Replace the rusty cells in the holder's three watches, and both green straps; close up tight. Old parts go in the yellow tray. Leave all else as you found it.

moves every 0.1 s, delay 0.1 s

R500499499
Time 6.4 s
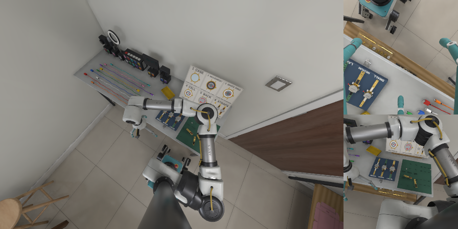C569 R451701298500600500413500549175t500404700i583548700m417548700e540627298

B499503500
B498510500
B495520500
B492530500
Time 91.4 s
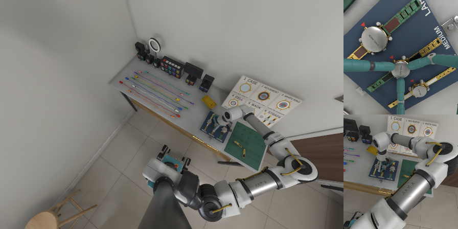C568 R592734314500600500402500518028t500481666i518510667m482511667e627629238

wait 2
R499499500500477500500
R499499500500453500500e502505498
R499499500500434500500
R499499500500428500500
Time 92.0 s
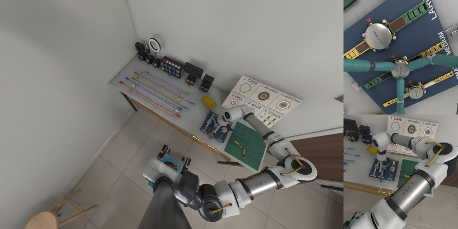C568 R592734314500600500403500477028t500481665i518511667m481510667e627630238

R499499500500427500500e503506496
R499499500500427500500
R499499500501426500500
R499499500500426500500
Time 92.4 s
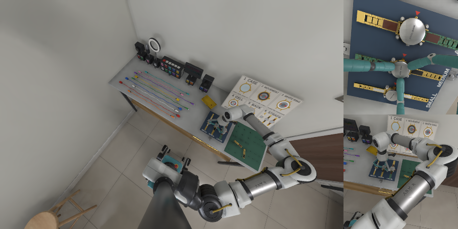C568 R592734314500600500452500412028t500481665i518510667m481510667e628632237

R499499500500426500500e502507498
R499499500500426500500
R499499500500426500500
R499499500500426500500i497498498e502507498
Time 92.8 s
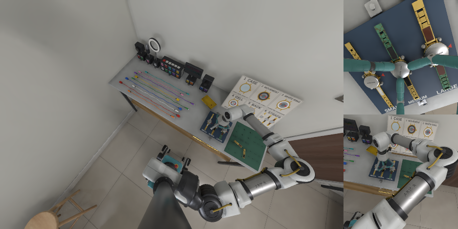C568 R592734314500600500535500406027t500481665i518510667m481510667e628634237

R499500500500426500500m505498498
R498499500500426500500t500502500i496497498m506498498e501504499
R498499499500426500500t500503499m507497497
R499499499500426500500i494496497
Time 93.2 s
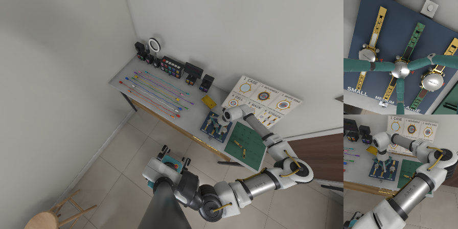C568 R592734314500600500594500465027t500481666i518510667m482510667e628636237

R499500499500426500500t500504498m508496496e501505499
R499500500500427500500t500505498i492496496
R499500500500427500500m509495495
R499500499500430500500t500506497i491495495m510495495
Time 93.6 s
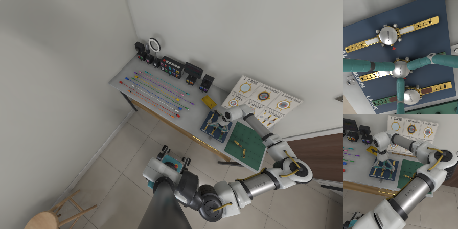C568 R592734314500600500593500537027t500481666i518510667m482510667e629637236

R499500499501450500500t500507497i490495495m511494495e501503498
R499499499501472499500
Rt500508496i488494494m512493494
hold
